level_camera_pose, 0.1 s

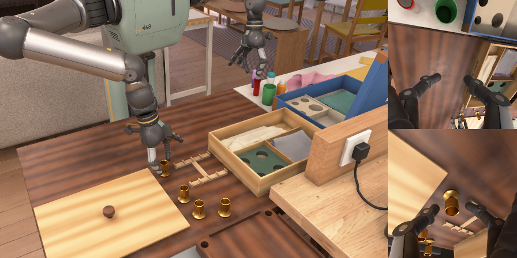R -89 660 816, 23 97 -4, 30 -3 95, 46, tips 0 -33 145, 23 102 129, 0 31 147, -23 103 129. L 220 526 1198, 3 98 -20, 57 -18 -80, 40, tips 0 30 145, 23 -102 129, 0 -28 147, -23 -103 129. Base. Camera 1505, 0 55 84, 100 0 0
R478665454523597496530497595046t500500500i500500500m500500500r500500500 L555631549503598480557482420040t500500500i500500500m500500500r500500500 B500500500

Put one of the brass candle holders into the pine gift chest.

R478665454523597496530497595043t500503502m500498501 Li500500501r500499500
